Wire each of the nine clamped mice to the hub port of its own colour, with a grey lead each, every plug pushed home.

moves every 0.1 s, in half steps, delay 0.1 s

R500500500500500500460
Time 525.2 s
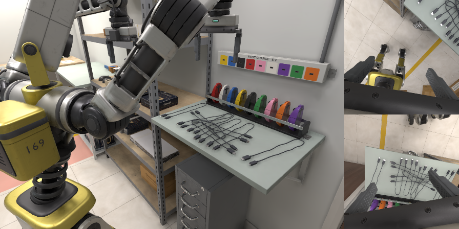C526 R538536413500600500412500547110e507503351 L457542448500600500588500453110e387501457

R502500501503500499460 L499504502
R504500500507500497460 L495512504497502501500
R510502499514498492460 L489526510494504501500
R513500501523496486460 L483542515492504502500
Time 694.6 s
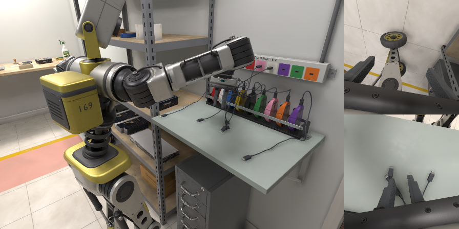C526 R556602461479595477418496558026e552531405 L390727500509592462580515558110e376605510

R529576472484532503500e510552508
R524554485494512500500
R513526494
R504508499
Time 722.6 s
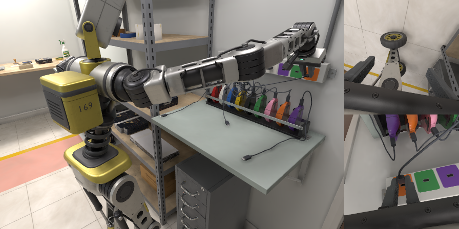C526 R638559449551576540439500579015e553532386 L390727500509592463580515558110e376605510

R511500506
R508498507
R509498505
R507500505
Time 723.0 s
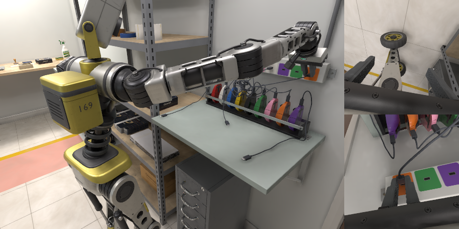C526 R640559450550577539439500579015e553532391 L390727500509592463580515558110e376605510

R505502504
hold
hold
R512502507501500498500
R519502513501502496500
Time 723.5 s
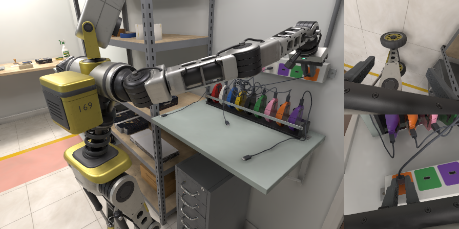C526 R640559451550577539438500579015e553532393 L390727500509592463580515558110e376605510

R521502514502502494500
R519502513504500495500
R517500511504500495500
R519500513
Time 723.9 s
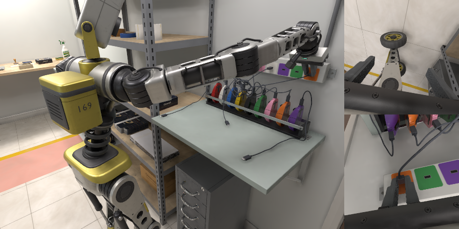C526 R642559452550577540438500579015e553532396 L390727500509592463580515558110e376605510

hold
hold
R514502509
R509502505501502496500
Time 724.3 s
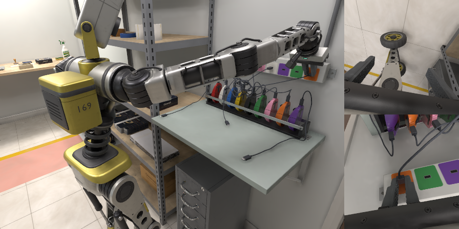C526 R642559452550577540439500579015e553532396 L390727500510592463580515558110e376605510

R506502502e501492492
R500502500500500500511
R500502500
hold
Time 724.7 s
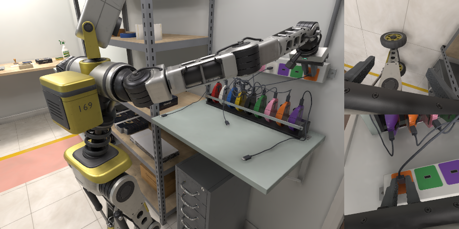C526 R642560452550577540438500579026e553531394 L390727500509592463580515558110e376605510

hold
hold
hold
hold
hold
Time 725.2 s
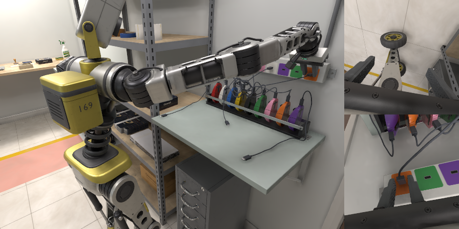C526 R642559451550577539439500579026e553531394 L390727500509592463580515558110e376605510

R500498500
R501496498
hold
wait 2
R484482490500500500508
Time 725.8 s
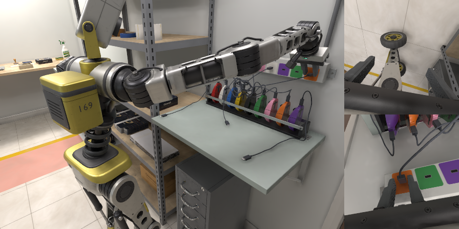C526 R642559451550577539439500579026e553531394 L390727500509592463580515558110e376605510

R464464481500502500500
R443470475500508500500
R429488478500514500500
R423500483500520500500
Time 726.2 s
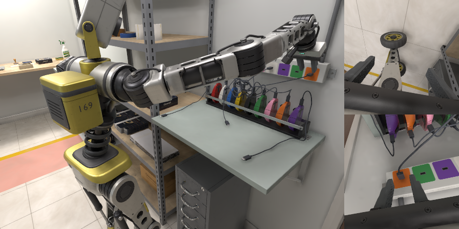C526 R633553447552577537442500581034e551529378 L390727500509592463580515558110e376605510

R412514485499534502500
R399530487499550502500e487500459
R391540490499562502500e492492482
R388544491499568502500e500488511
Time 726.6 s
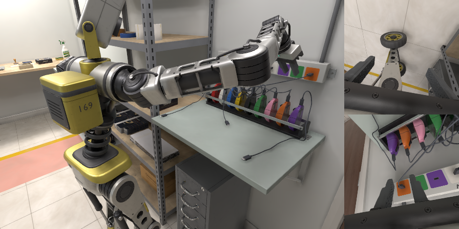C526 R612557444561577521468500595034e548530369 L390727500509592463580515558110e376605510

R391554501500570500500e506478541
R395566513497570501500
R404574529497570501500
R417582542499570502500
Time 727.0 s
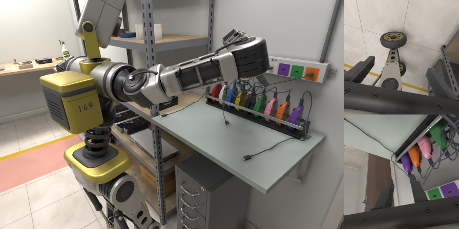C526 R589570445563577487520500598034e550525383 L390727500509592463580515558110e376605510

R427588550500570500500e503502637
R431590554500570500500
R436594558500570500500
R445596559502568501500
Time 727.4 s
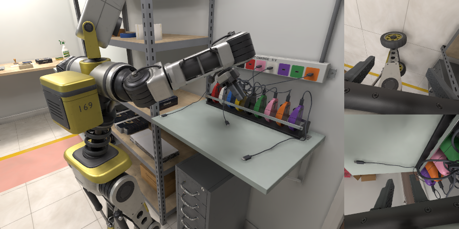C526 R573589456548576457567500575034e550530414 L390727500509592463580515558110e376605510

R464600557502558501500
R487600555502546501500
R503586544500528500500e465566572
R514562531501512498500e470544549
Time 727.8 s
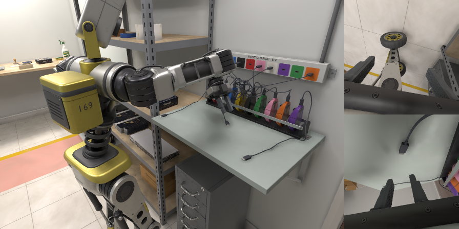C526 R566611468526576441591501542034e543546434 L390727500509592463580515558110e376605510

R513532517503502499500
hold
R504500501
hold
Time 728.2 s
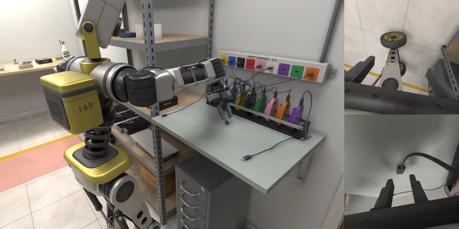C526 R568617471525577441592501540034e540549438 L390727500509592463580515558110e376605510

hold
R503510499
R503524497
R501532496
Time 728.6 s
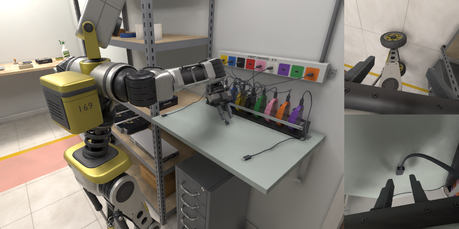C526 R569619471525577441592500540034e540551438 L390727500509592463580515558110e376605510

R501530496
R501518498
R503506499
hold
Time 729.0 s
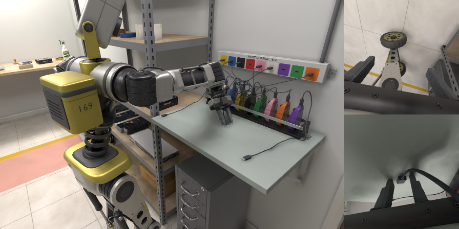C526 R569623470525577441592500540034e540553438 L390727500509592463580515558110e376605510

R502502501500498500466
hold
R500502500500500500500
hold
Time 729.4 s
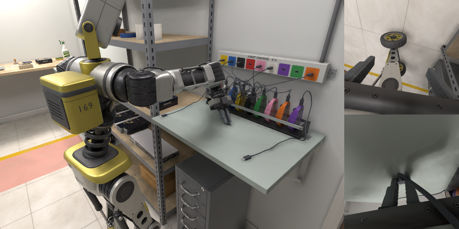C526 R569623471526577441591500540015e540553438 L390727500509592463580515558110e376605510

hold
hold
R500476489
R501448479501496503500
R515418469506478506500
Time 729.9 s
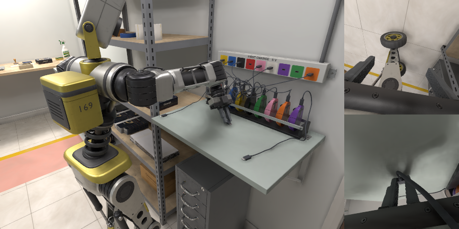C526 R569618469527577442591500542015e543549434 L390727500509592462580515558110e376605510

R531404462511458510500e543416405
R545402459514440514500e539416382
R552408457515428512500e530434370
R555412460514422509500e518454362
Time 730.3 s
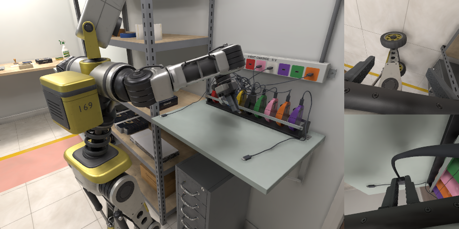C526 R578597460540585465565501576015e551532410 L390727500509592462580515558110e376605510

R557414461511422504500e507472364
R562414463510422497500e498490370
R567416469507420492500e491504380
R575422476505420485500e486516397
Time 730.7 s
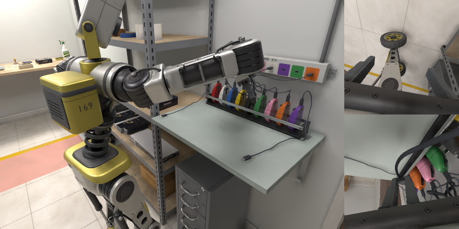C526 R592578452552586500510494599015e552529381 L390727500509592462580515558110e376605510

R582426485504422478500
R588432498501424473500
R595442509501428468500
R602456524501444473500
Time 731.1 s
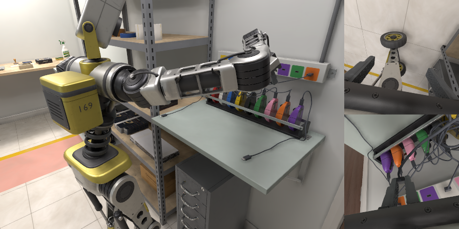C526 R614562452557573537449496586015e549534368 L390727500509592463580515558110e376605510

R603468533501462479500
R581486540500480487500e512484555
R553502536
R526506522
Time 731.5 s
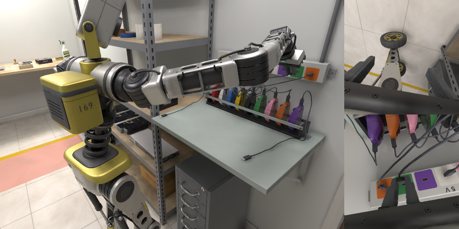C526 R628559459558568545439500579015e552532378 L390727500509592463580515558110e376605510

hold
hold
hold
hold
hold
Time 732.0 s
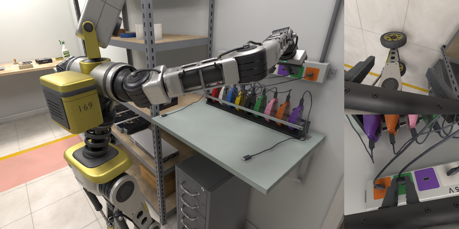C526 R629560460558568545439500579015e552532380 L390727500509592462580515558110e376605510

hold
R499502502
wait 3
R506498502501498498500
R511498504
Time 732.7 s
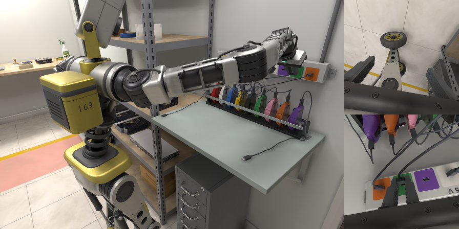C526 R629560460558568545439500579015e552532380 L390727500509592463580515558110e376605510

R511500506
R509500505
R509498505
R509500505
